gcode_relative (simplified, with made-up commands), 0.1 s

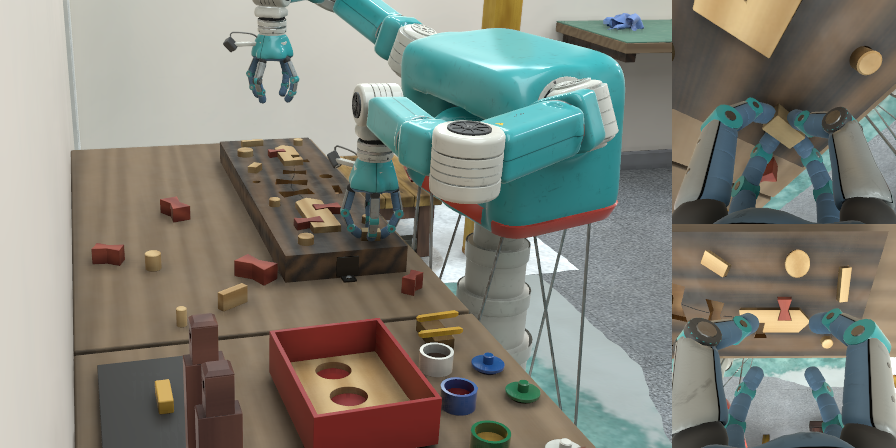R 341 -384 183, -1 0 -100, -79 -61 1, 60, tips 0 -36 123, 36 0 123, 0 37 124, -37 0 124. L 339 115 59, 2 2 -100, -33 -94 -2, 12, tips 0 13 121, 19 0 122, 0 -12 123, -19 0 122. Base. Camera 938 1355 599, -37 -86 -36, -92 39 3

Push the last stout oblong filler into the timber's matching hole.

T1 G91 G1 X0.0 Y0.0 Z0.0 A0.0 B0.0 C0.0 S59.7
T2 G91 G1 X0.2 Y-0.1 Z-2.9 A0.0 B0.0 C0.0 S0.0
T2 M100 (index) 0.0 -1.0 0.0
